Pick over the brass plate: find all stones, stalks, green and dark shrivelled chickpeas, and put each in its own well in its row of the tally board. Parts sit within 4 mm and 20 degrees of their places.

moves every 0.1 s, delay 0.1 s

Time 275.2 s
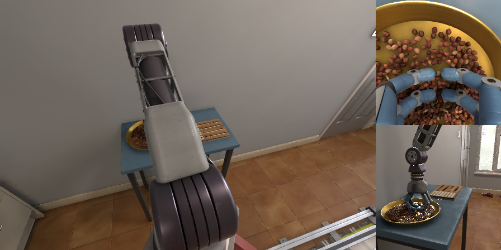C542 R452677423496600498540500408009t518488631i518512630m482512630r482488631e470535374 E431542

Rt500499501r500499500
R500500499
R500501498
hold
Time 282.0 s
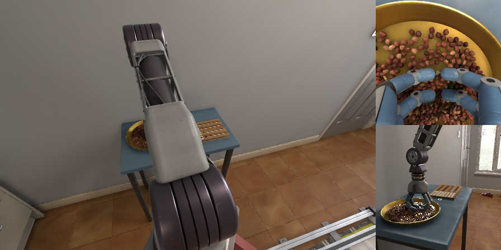C542 R452677422496600498540500408008t518488630i518512630m482512630r482488630e470535374 E431542

Rt500504500i500496500m500496500r500505500
Rt500504500i500496500
Rt500499501i500501501m500496501r500505501
Rm500496500r500505500
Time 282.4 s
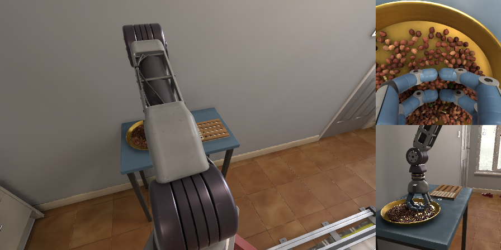C542 R452677422496600498540500408002t518492630i518509630m482508630r482492630e470535374 E431542

Ri500501500m500495500r500505500
Rm500495500r500506500
Rm500494499
Rm500496499r500503499
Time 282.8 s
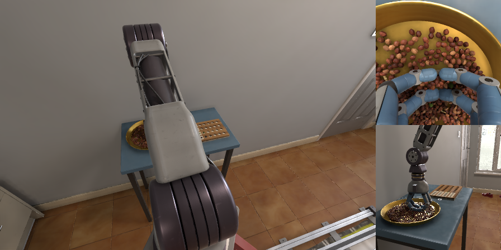C542 R452677422496600498540500408003t518491630i518509630m482507632r482494632e470535374 E431542

R500502500t500502500i500498500m500496497r500504497
Ri500497500
Ri500498499
Ri500498499
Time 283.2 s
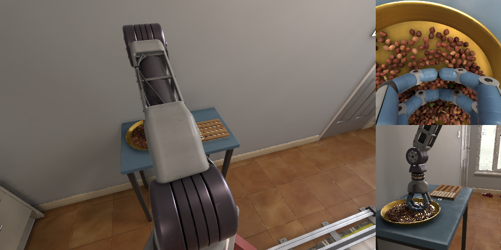C542 R452677422496600498540500408002t518492630i518509630m482507632r482495632e471535374 E431542

hold
Rm500495498
hold
hold
